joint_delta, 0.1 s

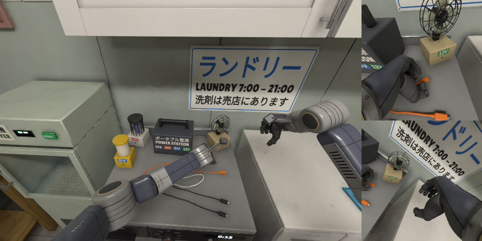R joints 66 70 -57 98 52 -81 22, 552 -373 1069, 15 -2 -99, 98 -12 15, 44, tips 15 18 124, 21 76 125, 4 76 125, -12 77 122, -27 79 110. L joints -19 64 -67 38 23 -45 94, 642 -203 866, 12 -51 -85, -97 -23 0, 12, tips 17 -28 106, 18 -66 108, 6 -43 75, -10 -40 66, -22 -39 60. Torso joints 583. Base. Camera 122 -9 1462, 82 -6 -57, -8 -100 0

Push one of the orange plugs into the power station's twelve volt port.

R500500500500500500500501t500500500i500500500m500499500r500500500l500500500 L485493501472486520515501t500501500i500500500m499500500r500500500l501500500 B500500500
